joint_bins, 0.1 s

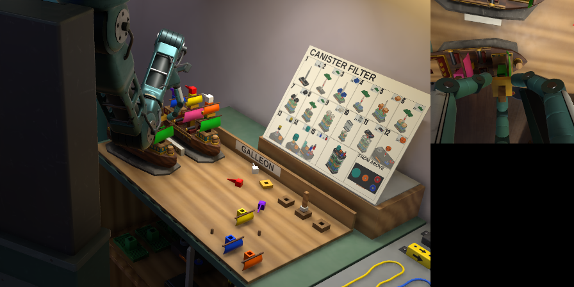R joints -7 24 102 20 -92 155, 535 95 981, 0 0 -100, -77 -63 0, 31, tips 0 -26 151, 20 12 151, -20 11 151. Torso joints 745. Base. Camera -795 -590 1705, 82 32 -48, 39 -92 6

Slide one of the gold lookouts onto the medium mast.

128 126 125 128 132 127 29 128 128 128 128 128 128 128 128 128 128 128 128 128
